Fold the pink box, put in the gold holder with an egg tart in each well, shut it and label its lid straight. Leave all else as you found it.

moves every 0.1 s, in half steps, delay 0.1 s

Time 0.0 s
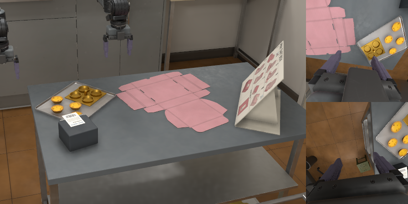C530 R365704627500600500594500534094e330642710 L476692674500600500406500466094e443644758

hold
B502501503
B508505510
B517510520
B526516531
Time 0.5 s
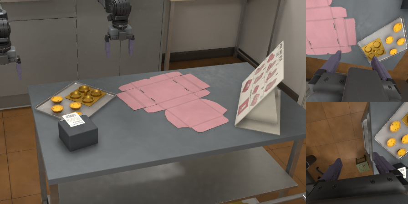C530 R369704626500600500593500536094e332642709 L479693675500600500407500464094e444644758

B533521541
B539525549
B545528555
B549532561
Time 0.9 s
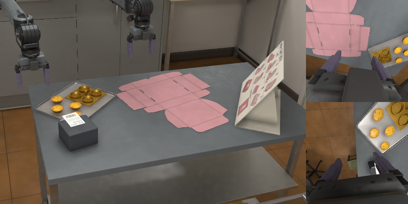C530 R403704615500600500588500548094e351642695 L505692679500600500412500452094e457644757

B553535566
B555536569
B556537570
B555537570
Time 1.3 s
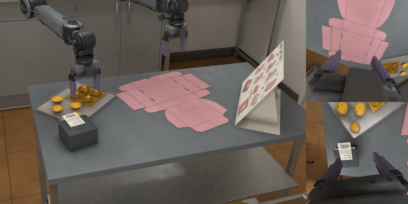C530 R456704608500600500576500565094e388642676 L543692691500600500424500435094e480644758

B554536568
B551534565
B548532560
B544528555
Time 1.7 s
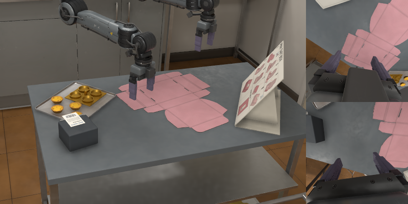C530 R510704613500600500561500579094e430642665 L578692712500600500439500421094e502644764

B538524547
B531519539
B523515529
B515510519
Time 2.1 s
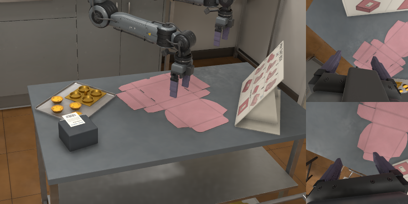C530 R545704622500600500550500587094e461642662 L599692729500600500450500413094e518644771

B507504509
hold
hold
hold
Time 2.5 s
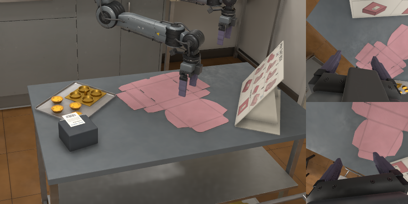C530 R550704624500600500548500588094e469642662 L602692733500600500452500412094e521644773

hold
hold
hold
hold
Re500506500 L500498500e500506500
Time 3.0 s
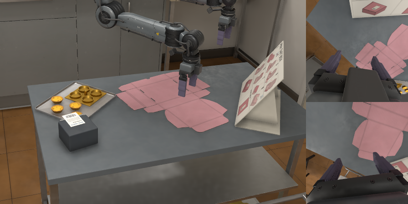C530 R550704624500600500548500588094e468642663 L602692733500600500452500412094e521644773

Re500514500 L500500500e500512500
Le503514500
hold
hold
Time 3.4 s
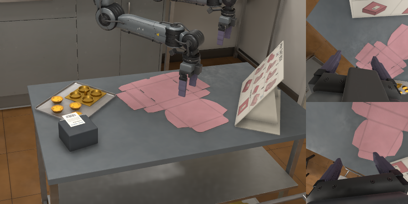C530 R550704624500600500548500588094e468644663 L602692733500600500452500412094e521646773

hold
hold
R500502500 L500502500
R500512500e500514500 L500512500e500514500
R500528500e500530500 L500528500e500530500
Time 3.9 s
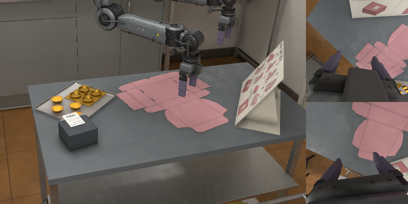C530 R550704624500600500548500588094e468644663 L602693733500600500452500412094e521646773

R499540501e500540500 L499540501e500540500
R500550500e500540500 L500550500e499542499
R500552500e500540500 L500552500e499542499
R500544500e500540500 L499544499e500540500
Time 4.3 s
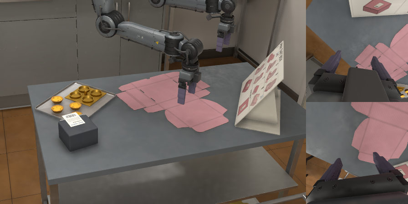C530 R550714624500600500548500588094e468652663 L602703733500600500452500412094e521654773

R500536500e500540500 L500538500e500540500
R500536500e500540500 L500538500e500540500
R500540500e500540500 L500540500e500540500
R500542500e500540500 L500540500e500540500
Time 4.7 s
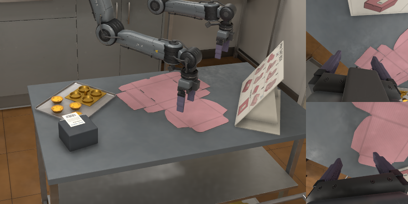C530 R550723624500600500548500588094e468661663 L602712733500600500452500412094e521663773

R500536500e500540500 L500534500e500540500
R500524500e499538499 L500524500e501538501
hold
hold
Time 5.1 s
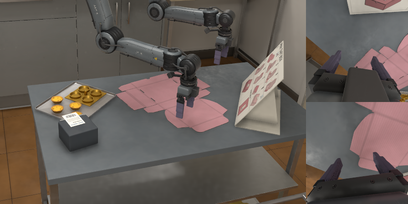C530 R550730624500600500548500588094e468669663 L602718733500600500452500412094e521671773

hold
hold
hold
R487502512500490500460 L495506483500510500460
R475502523500480500460 L491510467500520500460
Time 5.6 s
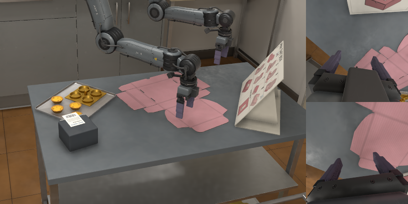C530 R550730624500600500548500588094e468670662 L602718733500600500452500412094e521672773

R469504526500470500460 L487510465500528500460
R474504522500464500500 L490508468500534500500
R476502522500462500460 L493508471500536500460
R478502520500462500460 L493508471500536500460
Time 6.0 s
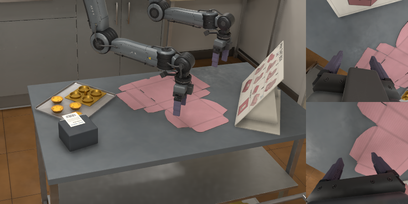C530 R544730629500600500528500596077e462672666 L600720726500600500435500424077e522671771

R476504522500464500460 L490508471500536500460
R475504520501464501460 L490508471500536500460
R476502522501462501460 L491508473500536500466
R476502522500462500466 L493508471499536501500
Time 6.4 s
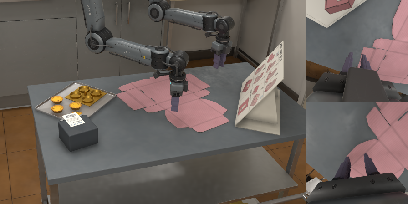C530 R539731633500600500500500600035e456673669 L598722720500600501417500445020e522671769

R476502522500462500500 L493508471499536501500
R475502520500462500500 L491508470500536500500
R476502522500464500500 L491508473500536500500
R478502520500464500500 L491508473500534500500
